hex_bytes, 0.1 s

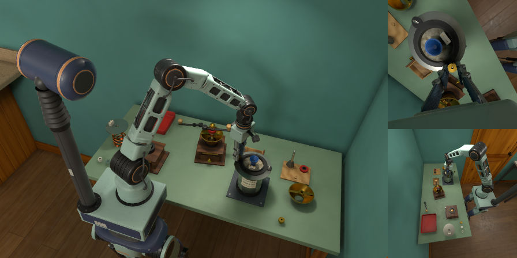R 206 1062 972, -1 100 0, -67 -1 -74, 24. Base. Camera 1274, 0 68 73, 100 -1 0

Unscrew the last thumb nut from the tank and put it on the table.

8027F98037F98037B1E34800800800
